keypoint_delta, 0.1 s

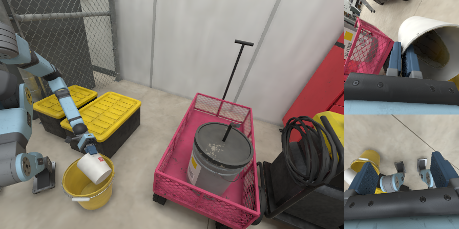R -632 444 -15, 0 100 0, -91 0 -41, 94. L -336 729 554, 64 23 -73, -50 85 -17, 7. Camera 1177, 8 60 80, 99 -13 0

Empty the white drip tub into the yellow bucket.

R500500500 L489519507509465498498476498
